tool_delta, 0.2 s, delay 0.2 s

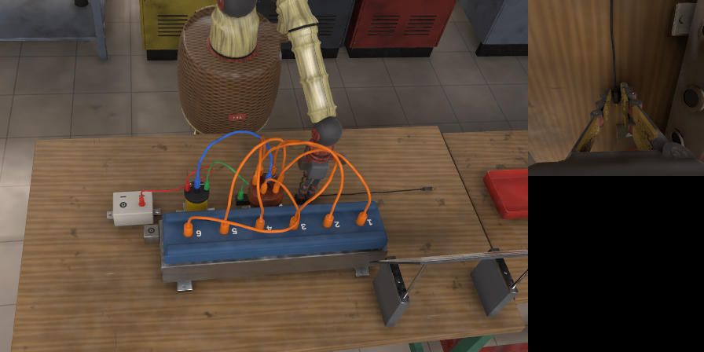R 280 1418 1066, -7 100 -2, 14 -1 -99, 20. Base. Camera 2262, 9 78 62, 99 -11 0

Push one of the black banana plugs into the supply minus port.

R500500506 B500500500
